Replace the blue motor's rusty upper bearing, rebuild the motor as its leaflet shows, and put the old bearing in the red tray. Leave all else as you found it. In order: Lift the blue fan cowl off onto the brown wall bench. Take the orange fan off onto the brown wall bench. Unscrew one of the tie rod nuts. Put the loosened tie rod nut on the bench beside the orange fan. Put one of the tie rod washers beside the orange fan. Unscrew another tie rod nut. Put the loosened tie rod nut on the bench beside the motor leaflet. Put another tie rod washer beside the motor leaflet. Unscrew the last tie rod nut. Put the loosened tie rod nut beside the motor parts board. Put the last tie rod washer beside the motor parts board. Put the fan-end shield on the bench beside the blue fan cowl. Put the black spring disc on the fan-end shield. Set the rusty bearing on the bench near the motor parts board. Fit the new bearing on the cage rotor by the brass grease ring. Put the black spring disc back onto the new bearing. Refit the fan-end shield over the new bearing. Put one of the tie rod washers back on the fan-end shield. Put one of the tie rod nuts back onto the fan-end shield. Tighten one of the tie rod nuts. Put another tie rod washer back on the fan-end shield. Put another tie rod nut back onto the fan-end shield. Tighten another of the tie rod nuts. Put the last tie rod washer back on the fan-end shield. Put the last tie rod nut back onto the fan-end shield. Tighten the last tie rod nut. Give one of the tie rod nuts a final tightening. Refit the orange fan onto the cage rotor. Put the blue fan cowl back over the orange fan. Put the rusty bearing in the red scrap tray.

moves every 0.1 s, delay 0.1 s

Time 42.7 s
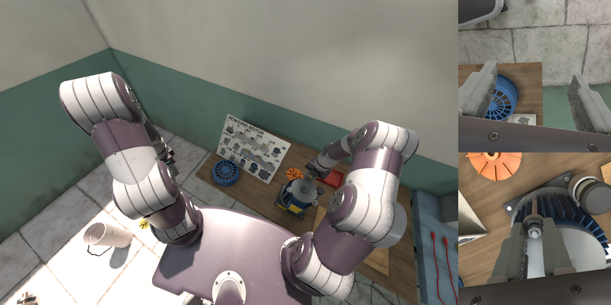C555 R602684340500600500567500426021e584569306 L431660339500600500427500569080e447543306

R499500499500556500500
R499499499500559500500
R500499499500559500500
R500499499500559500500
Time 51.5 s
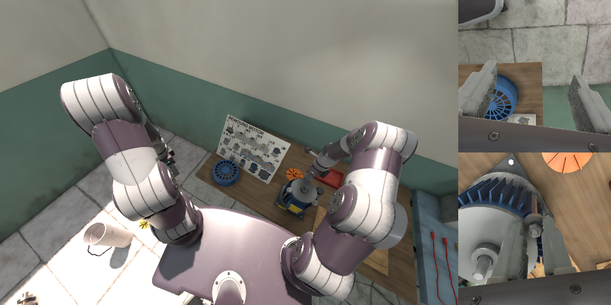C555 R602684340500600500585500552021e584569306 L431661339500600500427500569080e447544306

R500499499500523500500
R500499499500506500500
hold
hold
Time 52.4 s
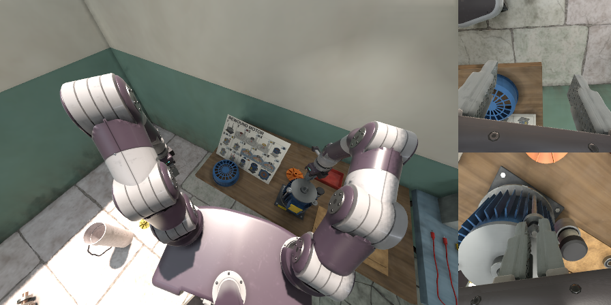C555 R602684340500600500597500524012e584569306 L431661339500600500427500569080e447544306

R500499499500464500500
R500499499500448500500
R500499499500442500500
R499499499500441500500
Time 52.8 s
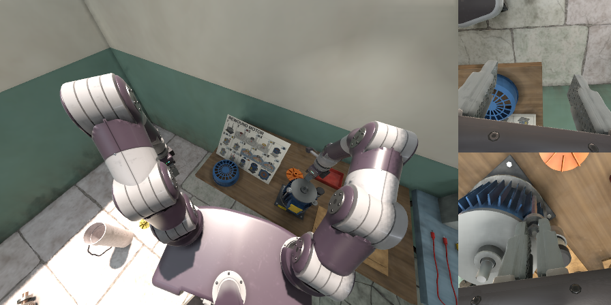C555 R602684340500600500577500563012e584569306 L431661339500600500427500569080e447544306

R499498499500442500500
R499498499500442500500
R499498499500441500500
R499498499499441500500
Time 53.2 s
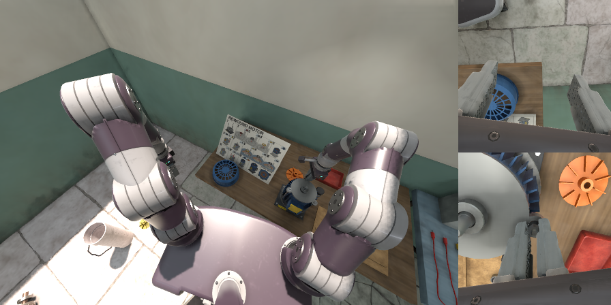C555 R602684340500600500501500600012e583569305 L431661339500600500427500569080e447544306

R499498498499442500500
R499498498500442500500
R499498498500441500500
R500498498500441499500
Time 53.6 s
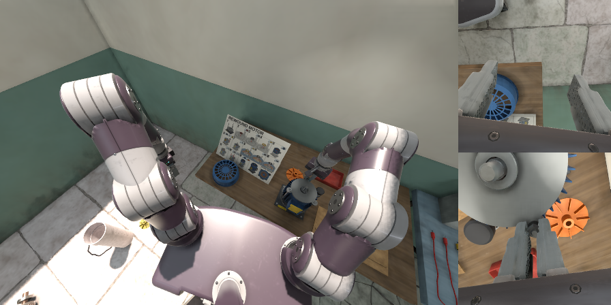C555 R602684340500600500424500565012e583569305 L431661339500600500427500569080e447544306

R500498498500442499500
R500498498499441499500
R500497498499441499500
R500497498500441499500
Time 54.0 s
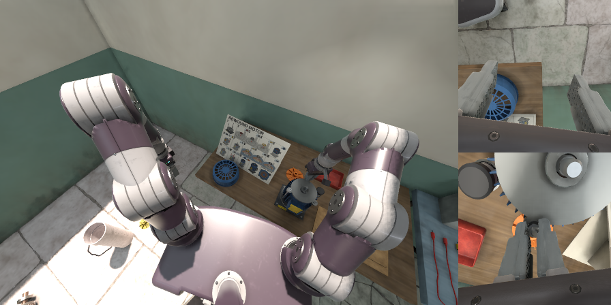C555 R602684340500600500401500484012e583569305 L431661339500600500427500569080e447544306

R500497498500441499500
R500497498500441499500
R500497498500442499500
R500497498500442499500
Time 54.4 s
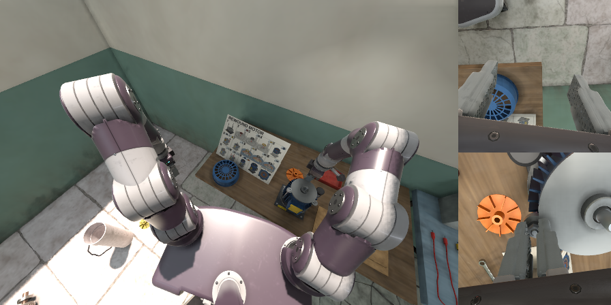C555 R602684340500600500449500414012e583569305 L431661339500600500427500569080e447544306

R500497499500441499500
R500497499500441499500
R500497499500441499500
R500498499500454500500
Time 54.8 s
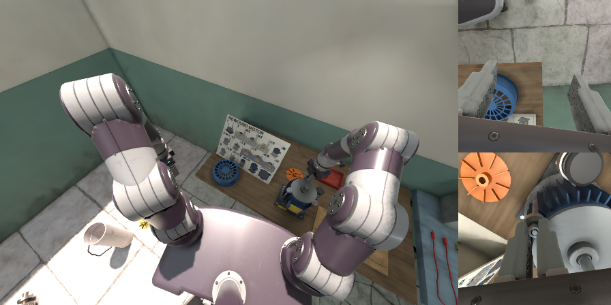C555 R602684340500600500533500406012e583569305 L431661339500600500427500569080e447544306

R500499499500477500500
hold
hold
R500499499
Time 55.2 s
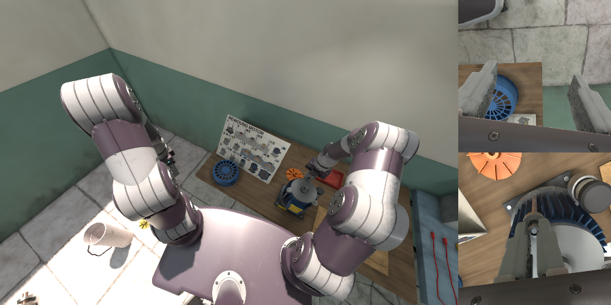C555 R602683340500600500569500428012e583569305 L431661339500600500427500569080e447544306

R500497499
R500493499
R500489501500501500500
R500487505500503500500
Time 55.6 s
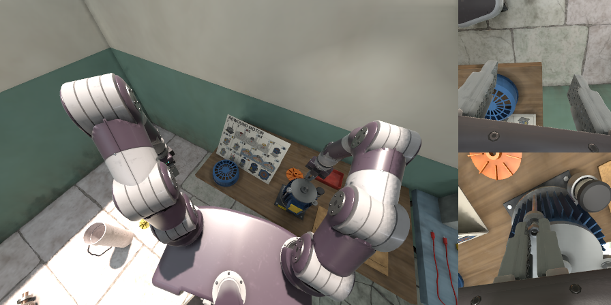C555 R602682340500600500569500427012e583568305 L431661339500600500427500569080e447544306

R500490514500509500500
R500497528500515500500
R502508541500524501500
R505519551501533500500
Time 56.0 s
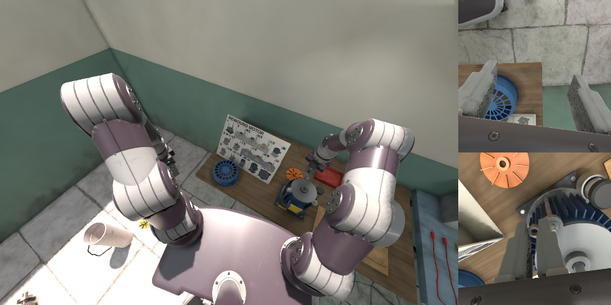C555 R602679349500600499555499417012e582568307 L431661339500600500427500569080e448544307

R508528550501538500500
R513535539501539500500
R518540522502540499500
R524543504502542499500
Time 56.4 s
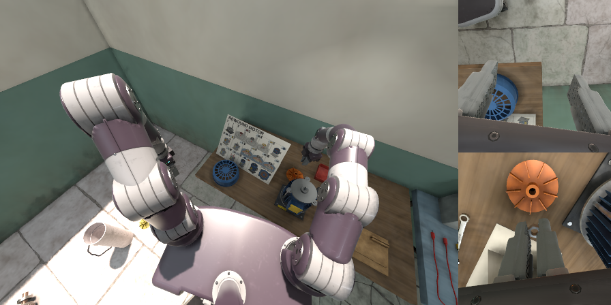C555 R606692367499600498503499400012e584588318 L431661339500600500427500569080e447544305

R528545487502544499500
R531545471501545499500
R530542462501544499500
R527539458501540500500
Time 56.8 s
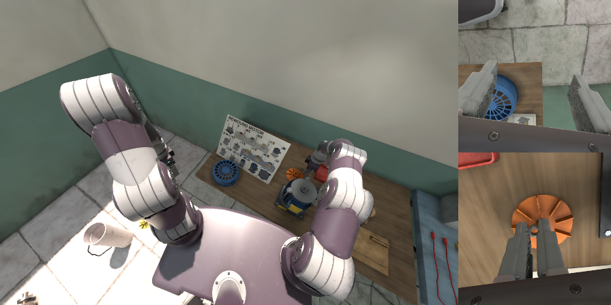C555 R618711361500600500442500418012e592604319 L431661339501600500427500569080e447544306

R522535461500532500500
R516529469500523499500
R509523481500514499500
R504519491500507499500
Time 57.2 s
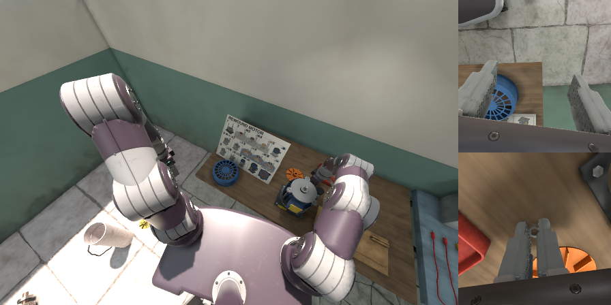C555 R626725348500600500414500449012e600613313 L431661339500600500427500569080e447544306

R501515496
R500511499
R500506499
R500503499
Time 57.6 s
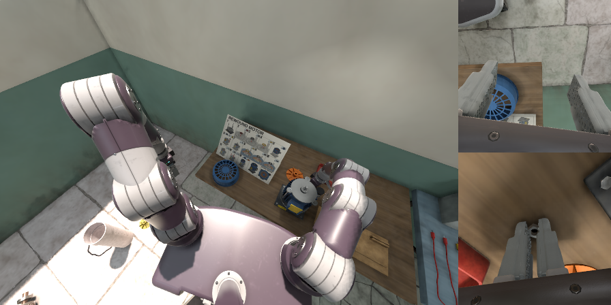C555 R627731347500600500412500453012e601619312 L431661339500600500427500569080e447544306

hold
hold
R501500500
hold
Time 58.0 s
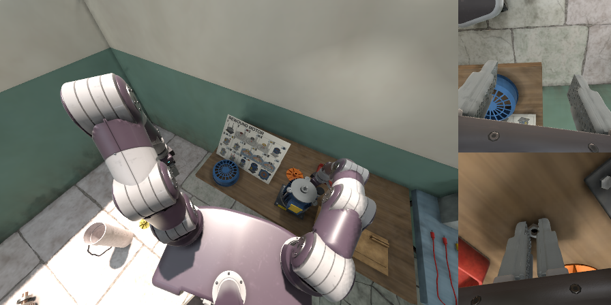C555 R627731347500600500412500452012e601620312 L431661339501600500427500569080e448544307

hold
hold
R500499499
hold
hold
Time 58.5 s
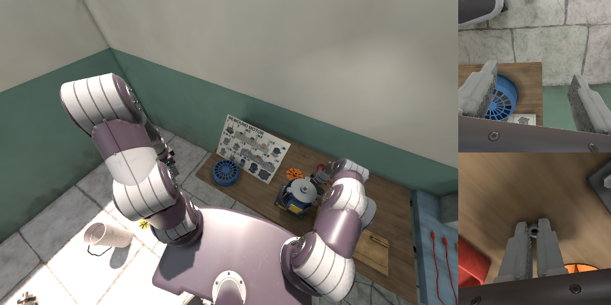C555 R627731347501600500412500452012e601619312 L431661339500600500427500569080e447544306

hold
R499499499500500500514
hold
hold
hold
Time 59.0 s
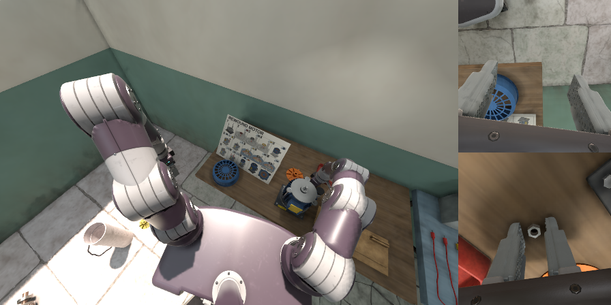C555 R627731347500600500412500452026e601619312 L431661339500600500427500569080e447544306

hold
R499495499
R498489500500500500493
R494481506500501500500
R490475516
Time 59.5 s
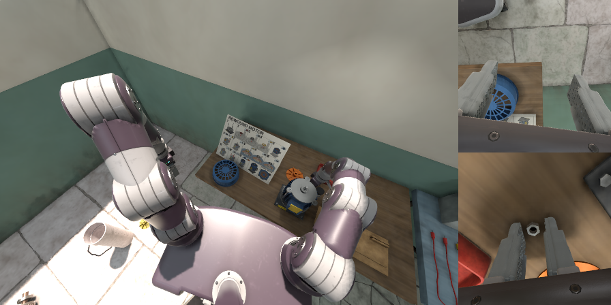C555 R627729347500600500412500452019e600617312 L431661339500600500427500569080e447544306

R485468526500501500500
R480461532500502501500
R477455534500503501500
R475452533500503500500
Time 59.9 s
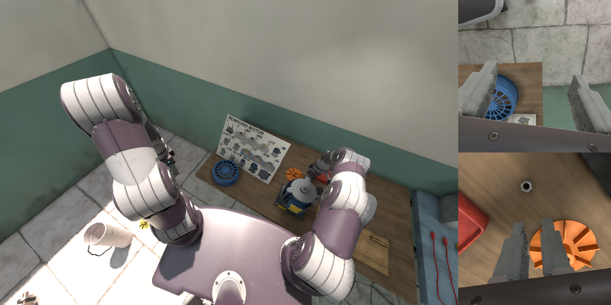C555 R621716357500600500411500454019e595608316 L431661339500600500427500569080e447544306

R475448527500503500500
R475445519500503501500
R476444507500503501500
R478445493500503501500
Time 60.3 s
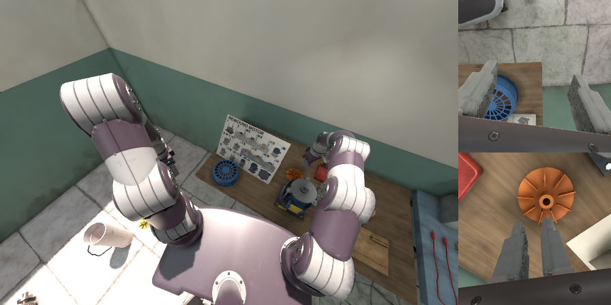C555 R610695368501600500409501459019e587594319 L431661339500600500427500569080e447544306

R483451477500503501500
R487458463499503501500
R492472454499503501500
R495486451499503501500
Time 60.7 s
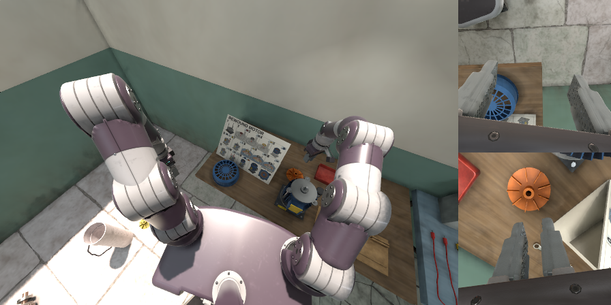C555 R603674360501600501407501463019e581572311 L431661339500600500427500569080e447544306

R498502456
R500516464499502501500
R500525476
R500527488499501500500
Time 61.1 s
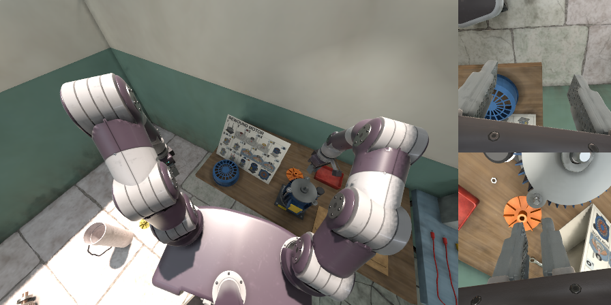C555 R602674343500600501406500466019e581564303 L431661339501600500427500569080e448544307

R500524494
R500518497
R500512498
R500508499
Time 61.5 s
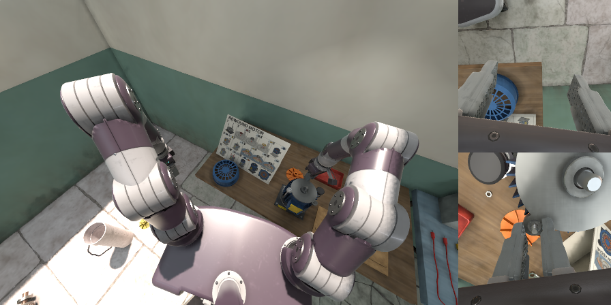C555 R602684340500600500406500467019e583569305 L431661339500600500427500569080e447544306

R500505499
hold
hold
hold
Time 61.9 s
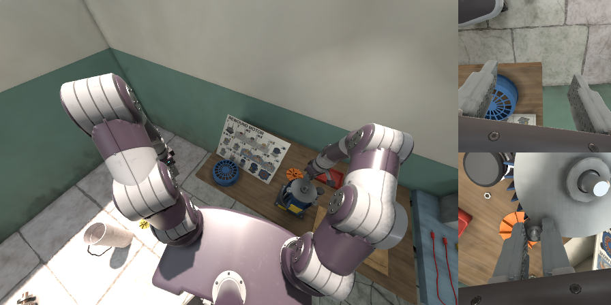C555 R602686340500600500406500467018e584571306 L431661339500600500427500569080e447544306

R500500499
hold
hold
R500500499500500500494
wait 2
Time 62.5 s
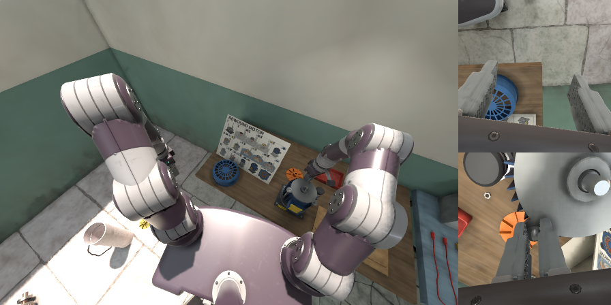C555 R602686340500600500406500467014e584571306 L431661339500600500427500569080e447544306

hold
R500496498501500500493
R500491498
R500489499
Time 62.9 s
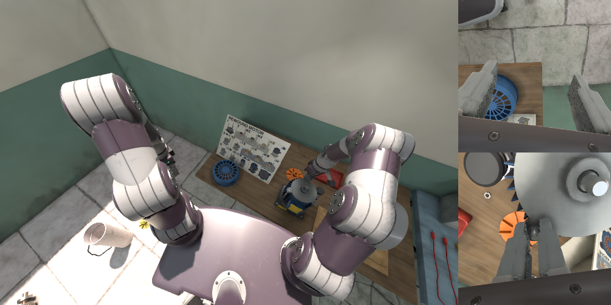C555 R602685340500600500406500467013e584571306 L431661339500600500427500569080e447544306

R500488499
R500487500
R500487503
R500491513
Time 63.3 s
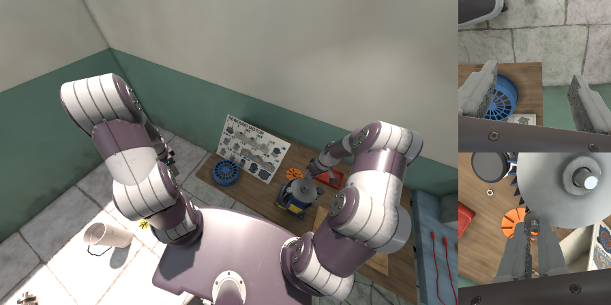C555 R602680340500600501406500467013e583567304 L431661339500600500427500569080e447544306

R500498525499499500500
R502507537500498500500
R504516546501497500500
R507525547501497500500
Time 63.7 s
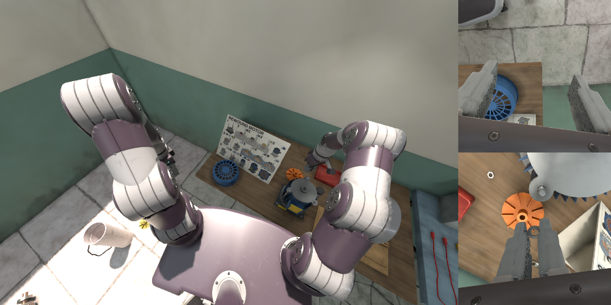C555 R602681353500600499406499465013e582572309 L431661339500600500427500569080e448544306

R511531542501497499500
R515536529502497499500
R519539515502497499500
R524542497502496500500
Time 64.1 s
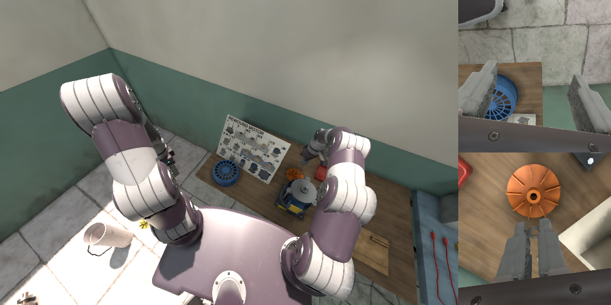C555 R607695368500600499408499461013e585592319 L431661339500600500427500569080e447544305

R528543481501496500500
R530541469501497499500
R529538462501497499500
R524533460501497499500
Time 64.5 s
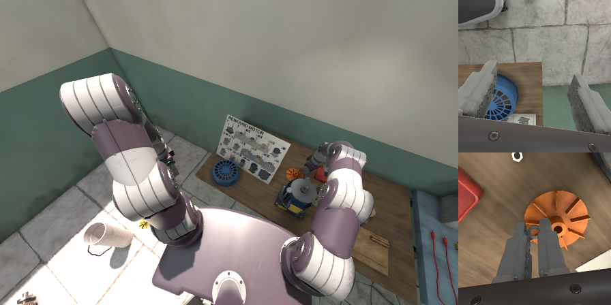C555 R619713360500600500410499456013e592607318 L431661339500600500427500569080e447544306

R520526464500497499500
R514520472
R508517481
R504514491
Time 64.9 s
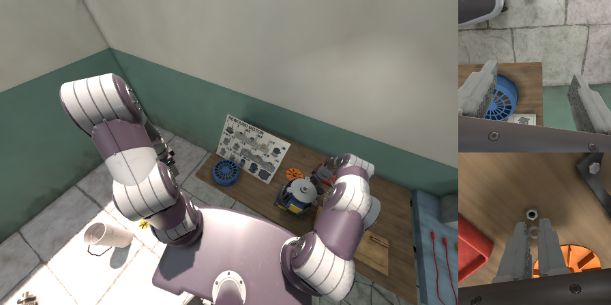C555 R626724347500600500412500453013e600612313 L431661339500600500427500569080e447544306

R501513496
R500510498
R500508499
R500504500501500500500
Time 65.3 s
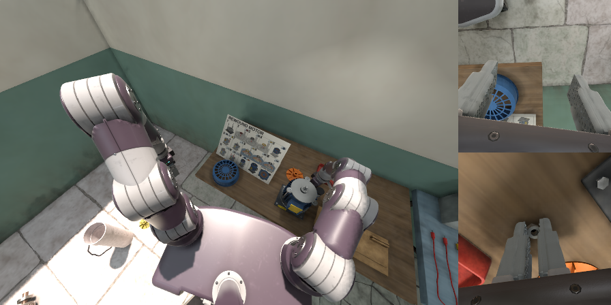C555 R627730346500600499412500453013e601617312 L431661339500600500427500569080e447544306

hold
R499500498
hold
R499500498500500500514 L500499499
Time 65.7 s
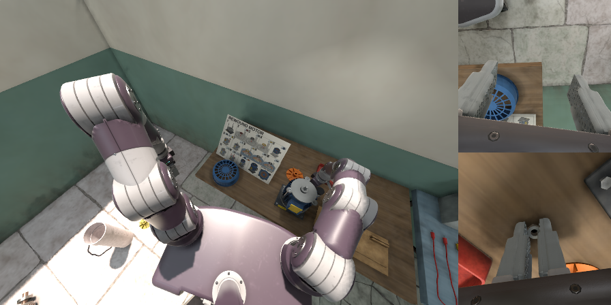C555 R627730346500600500412500453013e601618312 L431661339500600500427500569080e447544306

R499500499500500500506
R500498499500501500500
R500487499500506500500
R499475499500513500506
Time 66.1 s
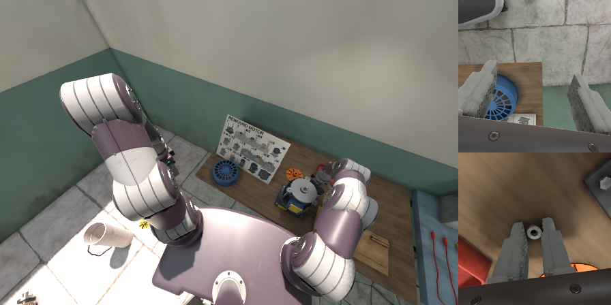C555 R627730346500600500411500454019e601618312 L431661339500600500427500569080e447544306

R499465500500525500500
R499461499500536500500
R498459498500544501500
R497459498500548501500
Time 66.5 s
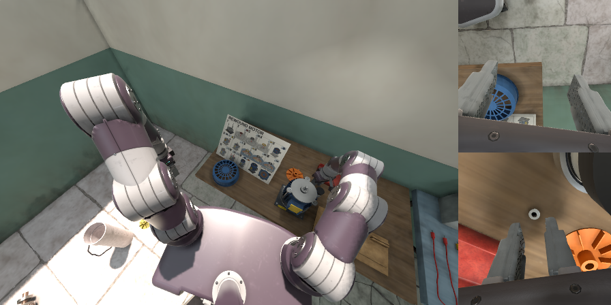C555 R627715346501600500400501494025e600606311 L431661339500600500427500569080e447544306

R496461498500549501500
R495463498500550501500
R494464497500550501500
R493465497500550501500
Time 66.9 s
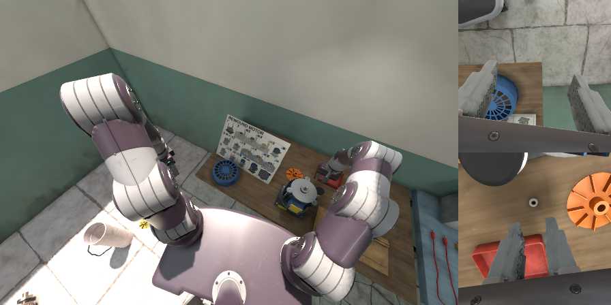C555 R625699345500600501422500563025e598591309 L431661339500600500427500569080e447544306

R492466496500550501500
R491466496499550501500
R489466495499549501500
R487466494500550500500
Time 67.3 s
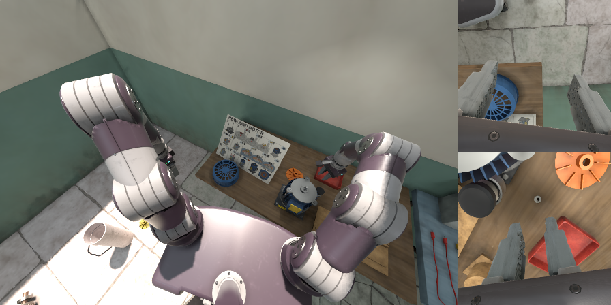C555 R622685344500600500484500599025e594579306 L431661339500600500427500569080e447544306

R484466493500550500500
R480466492500550501500
R473467489500550501500
R466470486500547501500
